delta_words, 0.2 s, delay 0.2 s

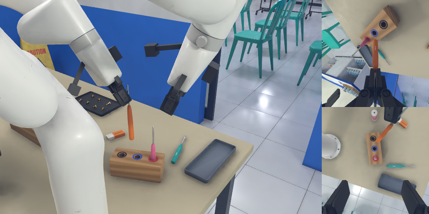R 34 303 599, -36 93 12, 32 0 95, 89. L -100 338 681, 51 85 -12, -47 39 79, 3. Camera 549, 0 48 88, 100 -1 0

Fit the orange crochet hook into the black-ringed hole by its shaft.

R right 0 L left 20 down 6 near 45 tipaway 21 cw 14 tipleft 1 close 3
